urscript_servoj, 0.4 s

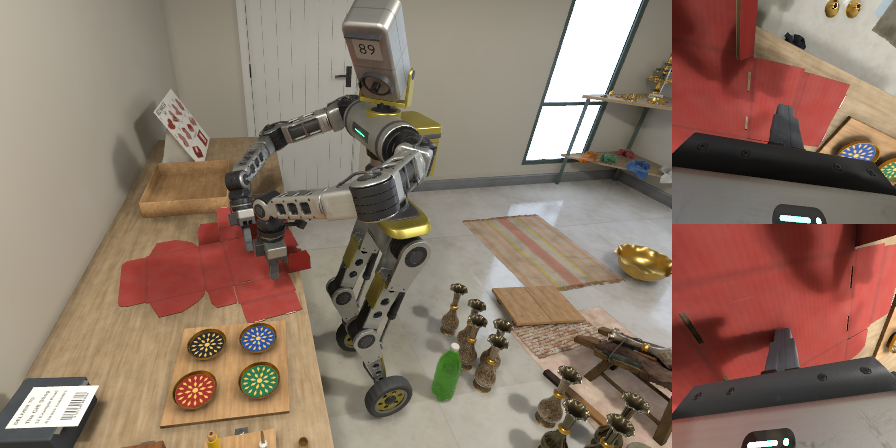R joints 68 22 -86 80 -92 60 -132, 468 19 16, -3 48 -88, -8 88 48, 0. L joints 98 48 -117 105 -90 68 -122, 428 220 57, 0 0 -100, -4 100 0, 0. Torso joints 446. Base. Camera 556 1011 706, -30 -80 -53, -94 33 3
servoj([1.1784, 0.3800, -1.4935, 1.4048, -1.6030, 1.0453, -2.2965]) # right
rq_move(255) # right
servoj([1.7094, 0.8355, -2.0358, 1.8288, -1.5659, 1.1954, -2.1331]) # left
rq_move(255) # left
set_torso([0.446])
set_base([0.000, 0.000, 0.0000])

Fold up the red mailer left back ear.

servoj([1.1677, 0.3692, -1.5030, 1.3897, -1.6089, 1.0406, -2.2978]) # right
servoj([1.5711, 0.6636, -1.9735, 1.3111, -1.4591, 1.1805, -2.4780]) # left
set_base([0.000, 0.000, -0.0001])
